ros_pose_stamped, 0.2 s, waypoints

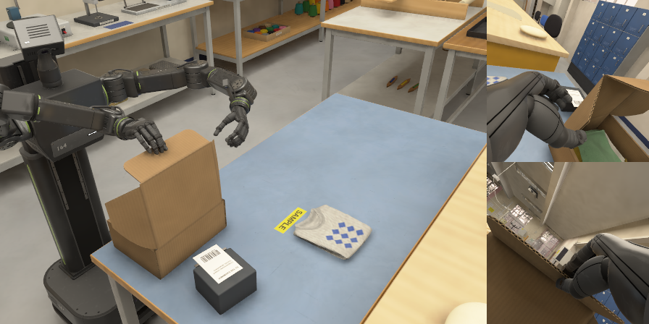R 619 -16 322, 82 1 -58, 58 1 82, 0, tips 13 31 104, 17 43 106, 3 44 104, -11 43 102, -23 42 91. L 625 200 261, -15 -89 -42, -99 16 0, 44, tips 12 -11 104, 17 -68 105, 3 -68 105, -10 -68 102, -23 -70 92. Base. Camera 1403 -579 882, -56 62 -55, 76 65 -4
right_pose: {position: {x: 0.6193, y: -0.0162, z: 0.3218}, orientation: {x: 0.623, y: 0.633, z: 0.328, w: 0.322}}
right_gripper: {position: 0.0000}
right_thumb: {thumb_x: 0.0127, thumb_y: 0.0311, thumb_z: 0.1041}
right_index: {index_x: 0.0170, index_y: 0.0427, index_z: 0.1055}
right_middle: {middle_x: 0.0031, middle_y: 0.0436, middle_z: 0.1044}
right_ring: {ring_x: -0.0105, ring_y: 0.0426, ring_z: 0.1020}
right_little: {little_x: -0.0229, little_y: 0.0418, little_z: 0.0913}
left_pose: {position: {x: 0.6255, y: 0.2004, z: 0.2607}, orientation: {x: 0.545, y: -0.644, z: 0.349, w: 0.408}}
left_gripper: {position: 0.0444}
left_thumb: {thumb_x: 0.0124, thumb_y: -0.0109, thumb_z: 0.1043}
left_index: {index_x: 0.0175, index_y: -0.0679, index_z: 0.1051}
left_middle: {middle_x: 0.0029, middle_y: -0.0681, middle_z: 0.1048}
left_ring: {ring_x: -0.0100, ring_y: -0.0677, ring_z: 0.1018}
left_little: {little_x: -0.0235, little_y: -0.0697, little_z: 0.0921}
base: {forward: 0.0000, left: 0.0000, turn_left: 0.000}

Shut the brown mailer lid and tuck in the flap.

right_pose: {position: {x: 0.6180, y: -0.0146, z: 0.2938}, orientation: {x: 0.601, y: 0.611, z: 0.368, w: 0.360}}
right_thumb: {thumb_x: 0.0148, thumb_y: 0.0468, thumb_z: 0.0980}
right_index: {index_x: 0.0166, index_y: 0.0372, index_z: 0.1025}
right_middle: {middle_x: 0.0035, middle_y: 0.0408, middle_z: 0.1032}
right_ring: {ring_x: -0.0099, ring_y: 0.0396, ring_z: 0.1010}
right_little: {little_x: -0.0238, little_y: 0.0413, little_z: 0.0911}
left_pose: {position: {x: 0.6267, y: 0.2007, z: 0.2599}, orientation: {x: 0.545, y: -0.643, z: 0.349, w: 0.409}}
left_gripper: {position: 0.0447}
left_thumb: {thumb_x: 0.0124, thumb_y: -0.0110, thumb_z: 0.1044}
left_index: {index_x: 0.0171, index_y: -0.0681, index_z: 0.1048}
left_middle: {middle_x: 0.0029, middle_y: -0.0679, middle_z: 0.1048}
left_ring: {ring_x: -0.0100, ring_y: -0.0672, ring_z: 0.1025}
left_little: {little_x: -0.0236, little_y: -0.0689, little_z: 0.0919}
base: {forward: 0.0002, left: 0.0000, turn_left: 0.000}
